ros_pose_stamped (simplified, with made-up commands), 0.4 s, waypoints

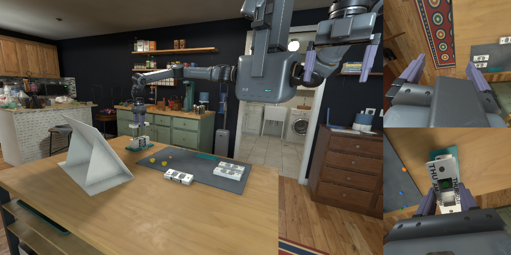R 484 -611 175, 0 0 -100, 18 -98 0, 50. L 542 374 470, 0 0 -100, 0 -100 0, 94. Base. Camera 1086 425 432, -72 -66 -23, -68 73 5
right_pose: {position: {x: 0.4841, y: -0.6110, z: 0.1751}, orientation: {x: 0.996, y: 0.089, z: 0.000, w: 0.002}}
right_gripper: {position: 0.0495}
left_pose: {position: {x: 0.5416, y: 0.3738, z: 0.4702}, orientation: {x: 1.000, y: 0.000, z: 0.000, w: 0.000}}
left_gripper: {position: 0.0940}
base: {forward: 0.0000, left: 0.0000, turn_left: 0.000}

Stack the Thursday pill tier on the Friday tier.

right_pose: {position: {x: 0.4840, y: -0.6109, z: 0.1683}, orientation: {x: 0.996, y: 0.090, z: 0.001, w: 0.002}}
right_gripper: {position: 0.0400}
left_pose: {position: {x: 0.5416, y: 0.3738, z: 0.4697}, orientation: {x: 1.000, y: 0.000, z: 0.000, w: 0.000}}
base: {forward: 0.0003, left: 0.0001, turn_left: 0.000}
